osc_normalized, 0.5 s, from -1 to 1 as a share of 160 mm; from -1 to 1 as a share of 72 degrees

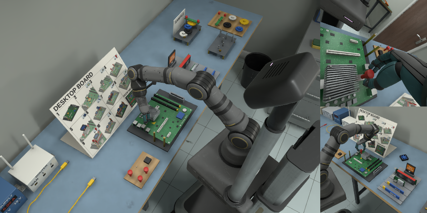R 446 186 77, 1 1 -100, -87 50 0, 26, tips 12 20 105, 20 58 105, 5 59 105. Base. Camera -167 651 1157, 45 -41 -79, -67 -74 0

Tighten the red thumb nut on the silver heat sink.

[0.000, 0.002, 0.001, 0.002, 0.001, 0.165, 0.97, 0.000, 0.036, -0.005, 0.001, -0.029, -0.005, 0.000, -0.035, 0.001, 0.000, 0.000, 0.000]
